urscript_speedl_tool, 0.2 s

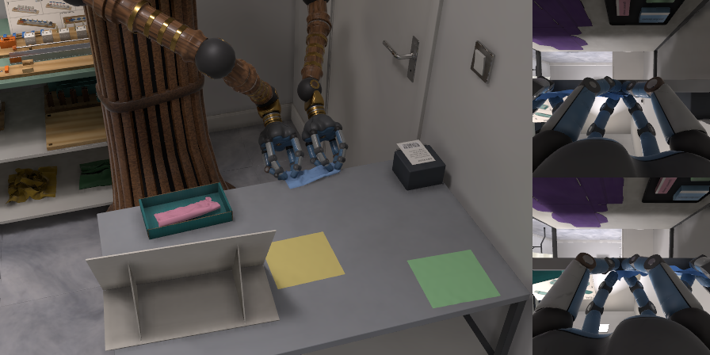R 59 1295 1626, 24 50 -83, 78 -61 -15, 18, tips 0 -17 177, 15 0 176, -1 20 177, -21 0 177. L 200 1294 1666, 23 50 -83, 59 61 53, 13, tips 0 15 177, 15 2 178, -1 -18 178, -18 -1 178. Base. Camera 1296, 0 62 78, 100 1 0

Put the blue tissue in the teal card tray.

speedl(in_tool([0.003, 0.011, -0.008, 0.00, 0.00, 0.00]), a=5) # right
rq_move(247) # right
set_thumb([0.000, 0.002, 0.002]) # right
set_index([0.000, 0.000, 0.002]) # right
set_middle([-0.001, -0.002, 0.004]) # right
set_ring([0.002, 0.000, -0.001]) # right
speedl(in_tool([-0.001, -0.010, -0.008, 0.00, 0.00, 0.00]), a=5) # left
rq_move(249) # left
set_thumb([0.000, 0.000, 0.000]) # left
set_index([0.000, 0.000, 0.000]) # left
set_middle([0.000, 0.000, 0.000]) # left
set_ring([0.000, 0.000, 0.000]) # left
set_base([0.000, 0.000, 0.00])
